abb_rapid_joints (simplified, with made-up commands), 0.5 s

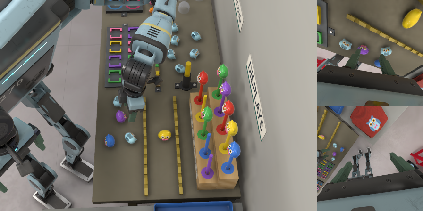R joints 131 49 -66 117 -62 115 -103, 370 -224 397, 0 0 -100, 0 -100 0, 110. L joints 103 49 -96 126 -96 77 125, 359 168 81, -12 -13 -98, 75 -66 0, 55. Torso joints 428. Camera 810 -339 1206, -29 44 -85, 83 56 0
T_ROB_R: MoveAbsJ [130.6,48.6,-66.4,117.2,-61.7,115.2,-102.6], v10, fine, tool0;
T_ROB_R: g_MoveTo 110.0;
T_ROB_L: MoveAbsJ [103.1,49.5,-96.1,125.9,-96.1,76.8,125.1], v10, fine, tool0;
T_ROB_L: g_MoveTo 54.9;
Set_torso [428.1];

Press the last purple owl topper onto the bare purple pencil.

T_ROB_R: MoveAbsJ [130.8,48.5,-66.3,117.1,-61.5,115.4,-102.5], v10, fine, tool0;
T_ROB_L: MoveAbsJ [99.9,50.9,-98.9,131.2,-101.3,72.9,131.7], v100, fine, tool0;
Set_torso [427.0];
